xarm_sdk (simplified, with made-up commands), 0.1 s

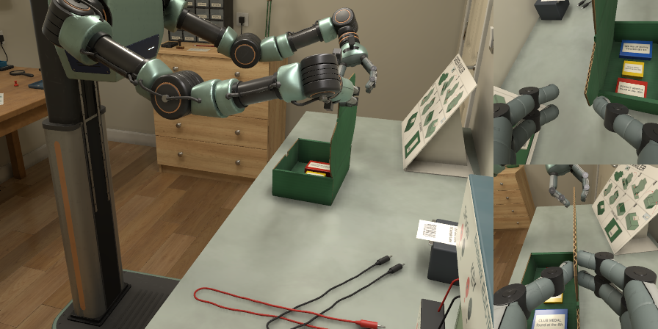R 693 -132 272, 10 90 -42, 99 -10 3, 0, tips 0 -7 143, 12 7 144, -12 7 145. L 724 156 222, 28 -70 -66, -96 -14 -25, 34, tips 0 26 145, 12 -25 147, -12 -25 146. Base. Camera 774 -1270 601, -24 88 -41, 97 26 0
right.set_servo_cartesian([692.8, -131.7, 272.2, 176.2, -64.8, 87.7])
right.set_gripper_position(0)
right.move_thumb(0.0, -7.4, 143.0)
right.move_index(11.5, 7.2, 144.4)
right.move_middle(-11.5, 6.9, 144.8)
left.set_servo_cartesian([723.9, 156.0, 221.9, -159.0, -45.0, -96.6])
left.set_gripper_position(229)
left.move_thumb(0.0, 26.3, 145.4)
left.move_index(11.5, -24.8, 146.5)
left.move_middle(-11.5, -24.8, 146.4)
base.move(0.0, 0.0, 0.0)

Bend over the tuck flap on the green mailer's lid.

right.set_servo_cartesian([691.6, -132.3, 273.0, 176.2, -64.9, 87.7])
right.move_thumb(0.0, 11.1, 132.2)
right.move_index(11.5, -7.2, 137.6)
right.move_middle(-11.5, -9.9, 136.9)
left.set_servo_cartesian([723.8, 155.6, 222.0, -158.9, -44.9, -96.7])
left.set_gripper_position(227)
left.move_thumb(0.0, 25.9, 146.2)
left.move_index(11.5, -24.4, 146.9)
left.move_middle(-11.5, -25.2, 146.5)
base.move(0.0, -0.2, 0.0)
